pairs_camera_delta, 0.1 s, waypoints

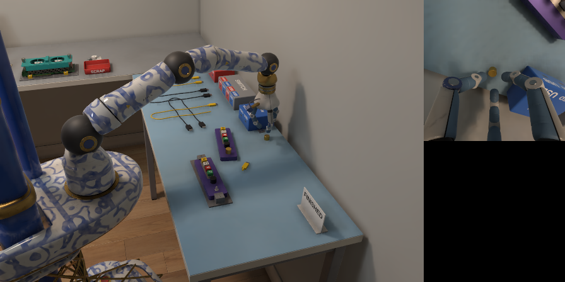R 203 -57 1433, 6 81 59, -19 -57 80, 32, tips 0 -24 146, 20 12 146, -21 12 146. Base. Camera 806, 1 -83 -55

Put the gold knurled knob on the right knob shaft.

position x=+3 y=+5 z=+6 rotation rx=+0.1 ry=-0.1 rz=+0.2 grip=+1 thumb thumb_x=+0 thumb_y=+0 thumb_z=+0 index index_x=+0 index_y=+0 index_z=+0 middle middle_x=+1 middle_y=+0 middle_z=+0 | base forward=+0 left=+0 turn_left=+0.0
